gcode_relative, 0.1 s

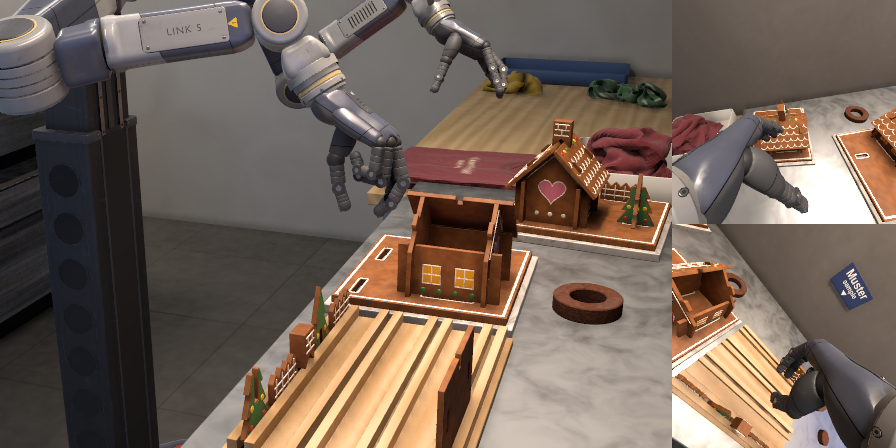R 509 -354 224, -3 -16 -99, 99 15 -5, 29, tips 15 25 124, 24 69 126, 6 69 125, -10 40 66, -21 39 60. L 512 281 251, 8 -49 -87, -99 -17 0, 96, tips 15 12 123, 21 -106 124, 4 -106 125, -13 -107 122, -28 -104 102. Base. Camera 815 -1348 559, -31 89 -33, 95 32 0

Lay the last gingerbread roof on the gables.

T1 G91 G1 X12.1 Y-2.4 Z-7.8 A-3.7 B-0.5 C-0.6 S28.6
